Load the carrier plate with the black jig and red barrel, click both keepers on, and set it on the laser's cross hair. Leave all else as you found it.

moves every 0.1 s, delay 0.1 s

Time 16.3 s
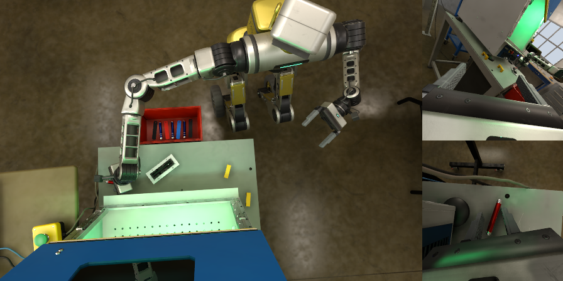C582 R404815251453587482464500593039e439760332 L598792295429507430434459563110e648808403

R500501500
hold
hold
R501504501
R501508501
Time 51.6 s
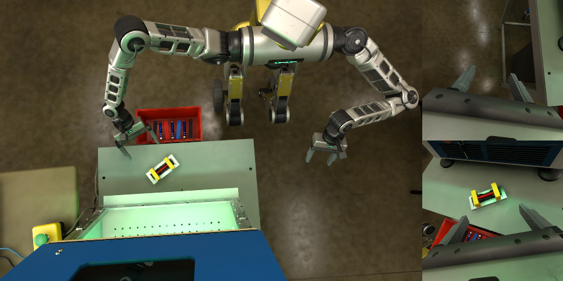C582 R439799279537571440415500448109e445704350 L605794271493582444401500513072e673769328

L500500500 B506500535
R499500501 B504500523
L499500499 B502500511
R499500501 L499500500
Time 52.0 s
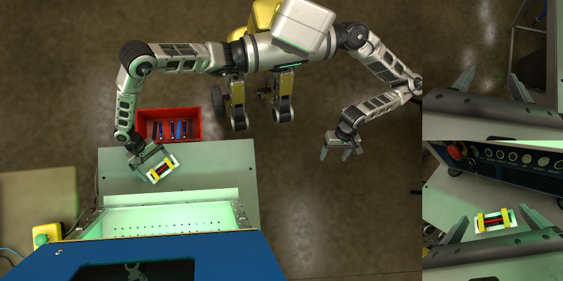C582 R452799263544571445421500438109e450704334 L618795274499582443400500501072e679770338

hold
R499500500500501499500
hold
R500500500500500500500
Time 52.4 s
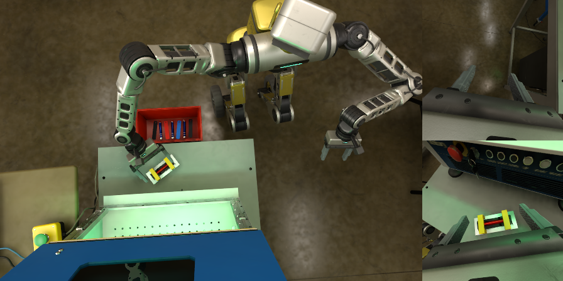C582 R452799263544571444421500439109e450704334 L617795274499582443400500501072e679770338

hold
hold
R501507501
R502514502
R503522503
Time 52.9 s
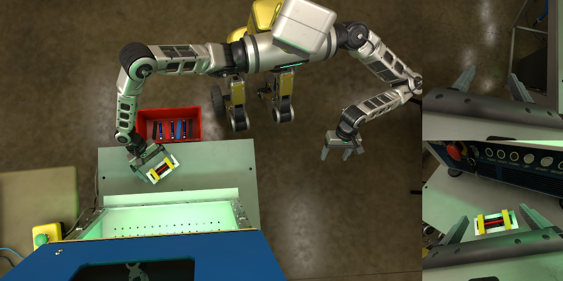C582 R452801263544571444421500438109e449705334 L618795274499582443400500501072e679770338

R504526504
R503525502
R501521501
R500516500
